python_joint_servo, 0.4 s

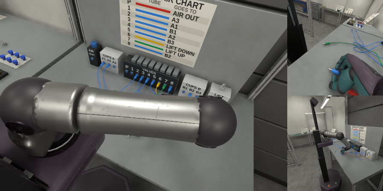R joints 70 87 43 99 138 -58 89, 287 -104 876, -39 -2 -92, -6 100 0, 9, tips 18 29 106, 18 64 107, 6 43 74, -10 40 66, -22 39 59. Torso joints 882. Base. Camera -39 -272 1584, 61 23 -76, 42 -90 7
arm.servo_j([1.228, 1.517, 0.752, 1.725, 2.407, -1.014, 1.546])
arm.gripper.move(0.009)
arm.move_thumb(0.018, 0.029, 0.106)
arm.move_index(0.018, 0.064, 0.107)
arm.move_middle(0.006, 0.043, 0.074)
arm.move_ring(-0.010, 0.040, 0.066)
arm.move_little(-0.022, 0.039, 0.059)
torso.move(0.882)
base.move(0.000, 0.000, 0.000)

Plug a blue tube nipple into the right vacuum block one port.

arm.servo_j([1.227, 1.526, 0.746, 1.719, 2.403, -1.011, 1.542])
arm.gripper.move(0.004)
arm.move_thumb(0.017, 0.030, 0.106)
arm.move_index(0.018, 0.058, 0.107)
arm.move_little(-0.021, 0.039, 0.060)
